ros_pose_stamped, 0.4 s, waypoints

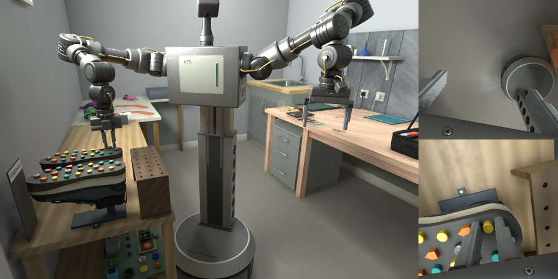R 469 -271 202, 0 0 -100, -63 78 0, 19. L 366 516 328, 0 0 -100, 0 -100 0, 110. Base. Camera 1236 421 569, -89 -31 -34, -33 95 -1
right_pose: {position: {x: 0.4690, y: -0.2711, z: 0.2016}, orientation: {x: -0.335, y: 0.942, z: 0.001, w: 0.002}}
right_gripper: {position: 0.0194}
left_pose: {position: {x: 0.3659, y: 0.5164, z: 0.3277}, orientation: {x: 1.000, y: 0.000, z: 0.000, w: 0.000}}
left_gripper: {position: 0.1100}
base: {forward: 0.0000, left: 0.0000, turn_left: 0.000}

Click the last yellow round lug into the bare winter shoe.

right_pose: {position: {x: 0.4690, y: -0.2715, z: 0.2059}, orientation: {x: -0.335, y: 0.942, z: 0.002, w: 0.001}}
right_gripper: {position: 0.0274}
left_pose: {position: {x: 0.3661, y: 0.5161, z: 0.3279}, orientation: {x: 1.000, y: 0.000, z: 0.000, w: 0.000}}
base: {forward: -0.0001, left: 0.0000, turn_left: 0.000}
